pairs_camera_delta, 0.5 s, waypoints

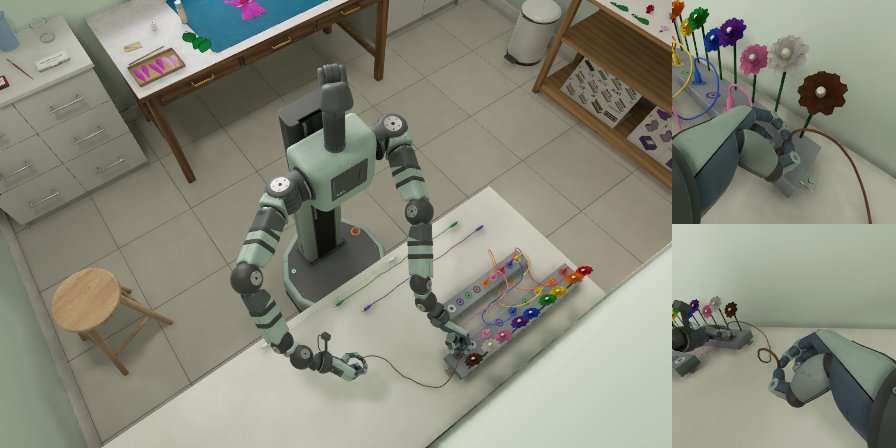R 86 420 1450, 73 -18 66, 57 70 -44, 0, tips 14 30 91, 16 45 92, 6 37 56, -8 35 49. L 393 418 1498, 5 100 -2, -99 5 -9, 0, tips 16 -32 90, 19 -45 92, 6 -37 53, -9 -36 47. Base. Camera 1570, -3 -50 -86

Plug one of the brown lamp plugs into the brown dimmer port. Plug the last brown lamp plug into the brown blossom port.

R: position x=+47 y=-34 z=+7 rotation rx=+0.4 ry=+0.9 rz=+2.2 thumb thumb_x=+0 thumb_y=+4 thumb_z=-1 index index_x=+1 index_y=-4 index_z=-2 middle middle_x=+0 middle_y=+0 middle_z=+0 ring ring_x=+0 ring_y=+0 ring_z=+0 | L: position x=+0 y=-6 z=-2 rotation rx=+0.1 ry=+0.0 rz=+0.0 grip=+7 thumb thumb_x=-2 thumb_y=+8 thumb_z=+1 index index_x=-4 index_y=-10 index_z=+0 middle middle_x=-1 middle_y=+1 middle_z=+8 ring ring_x=+0 ring_y=+2 ring_z=+7 | base forward=+0 left=+0 turn_left=+0.0
